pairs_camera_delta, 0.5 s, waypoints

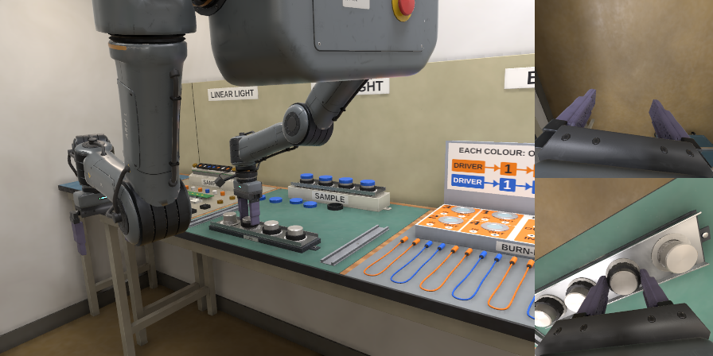R -56 128 1324, 6 98 20, -55 -14 82, 55. L -364 144 945, 6 98 21, -77 18 -61, 94. Base. Camera 450, -6 -98 -21

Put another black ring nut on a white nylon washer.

R: position x=+1 y=+0 z=+0 rotation rx=+3.6 ry=+55.8 rz=+11.9 grip=+10 | L: position x=+0 y=+0 z=+0 rotation rx=+0.1 ry=+0.0 rz=+0.0 | base forward=+0 left=+0 turn_left=+0.0
